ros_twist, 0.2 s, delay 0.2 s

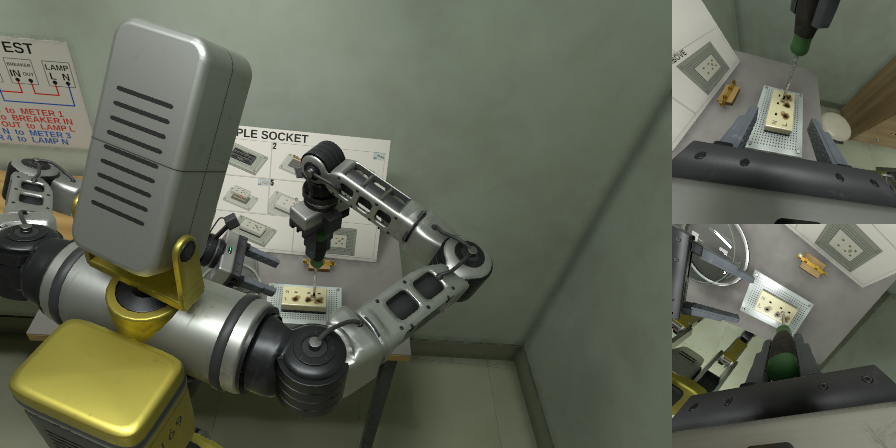R 397 -100 195, 0 -2 -100, 88 -47 1, 29. L 365 -11 99, 30 -83 -47, -94 -34 0, 70. Base. Camera -283 -329 925, 71 21 -68, 35 -93 8

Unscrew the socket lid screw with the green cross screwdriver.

right_twist: {linear: {x: 0.001, y: 0.002, z: 0.020}, angular: {x: 0.00, y: 0.00, z: 0.00}}
right_gripper: {position: 0.000}
left_twist: {linear: {x: 0.000, y: 0.000, z: 0.000}, angular: {x: 0.00, y: 0.00, z: 0.00}}
left_gripper: {position: 0.070}
cmd_vel: {linear: {x: 0.000, y: 0.000}, angular: {z: 0.00}}
